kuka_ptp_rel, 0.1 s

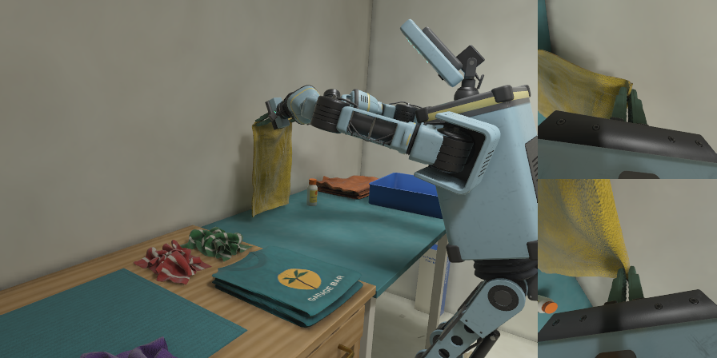R joints 113 13 -80 59 -144 58 -33, 793 -108 1210, 91 -1 -41, 41 0 91, 6. L joints 123 16 -100 62 48 -51 -23, 790 123 1211, 91 1 -41, 41 1 91, 5. Torso joints 467. Base. Camera -260 1378 1381, 60 -76 -24, -78 -63 2

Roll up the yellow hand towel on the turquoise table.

R: PTP_REL {A1 -0.52, A2 0.54, A3 -0.27, A4 1.45, A5 -0.15, A6 0.77, A7 0.55}
R: GRIP(7.0)
L: PTP_REL {A1 -0.51, A2 0.63, A3 0.00, A4 1.39, A5 -0.43, A6 -0.48, A7 0.89}
L: GRIP(4.3)
